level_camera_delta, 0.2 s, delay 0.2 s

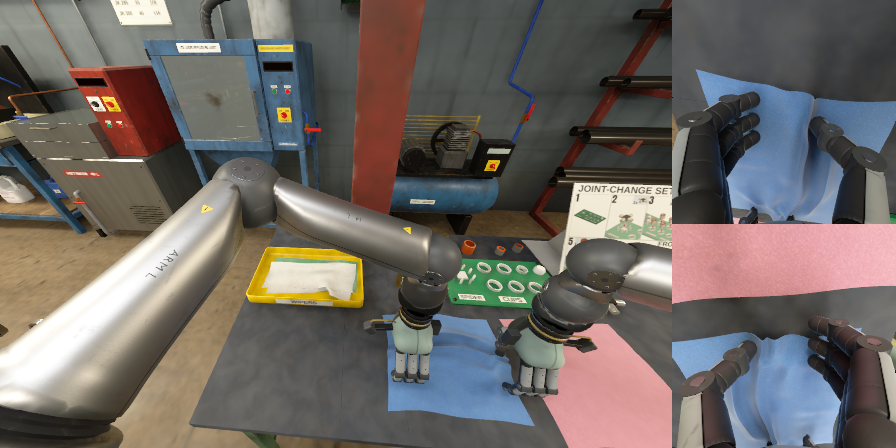R 382 551 198, -1 100 -8, -7 -8 -99, 53, tips 0 -38 145, 23 33 147, 0 33 147, -23 33 147. L 151 550 220, 1 100 -10, 6 10 99, 52, tips 0 36 145, 23 -33 147, 0 -33 147, -23 -33 147. Base. Head 6 37. Camera 560, 0 61 79, 100 0 0

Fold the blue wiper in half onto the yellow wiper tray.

R500502494498500500483t500506500i500499500m500500499r500499500 L500501496499500500496t500496500i500500500m500501500r500501500 B500500500
